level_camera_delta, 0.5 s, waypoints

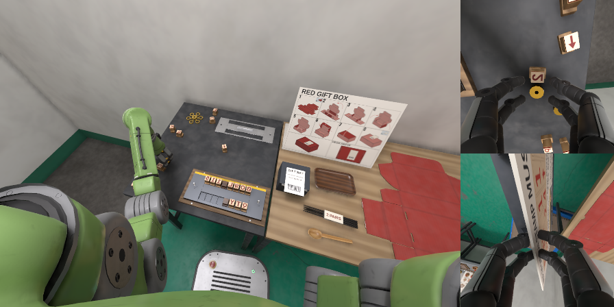R 657 426 -214, 34 93 -15, 0 16 99, 0, tips 19 -7 146, 18 7 146, -18 7 146, -18 -6 146. L -318 672 435, 0 100 0, -92 0 40, 39, tips 18 27 146, 18 -28 147, -18 -28 146, -18 28 146. Base. Head 8 55. Camera 1543, 0 82 57, 100 0 0

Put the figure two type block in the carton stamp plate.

R499498500499500500501t499525484i501465477m499465478r499537472 L499518499500500500489t500494499i500509499m500508499r500492499 B500500500
